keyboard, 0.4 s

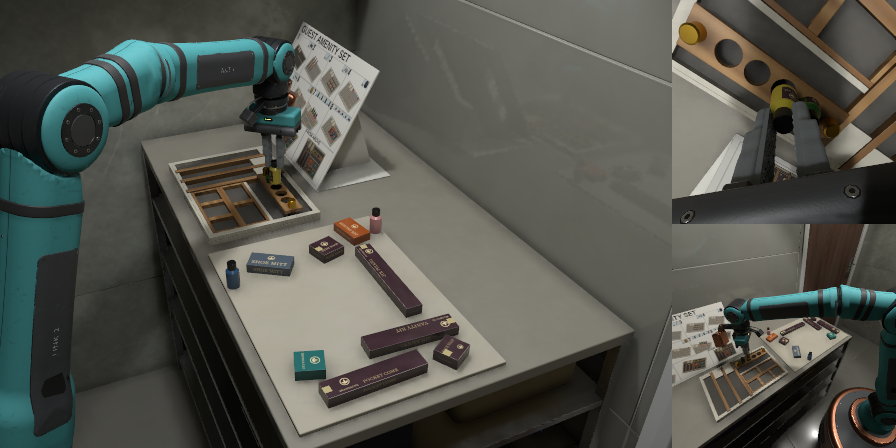R -129 647 1279, 0 100 0, -96 0 26, 15. Camera 744, 0 53 85, 100 -1 0

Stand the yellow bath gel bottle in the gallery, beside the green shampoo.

> d1 f9 s1 e1 x7
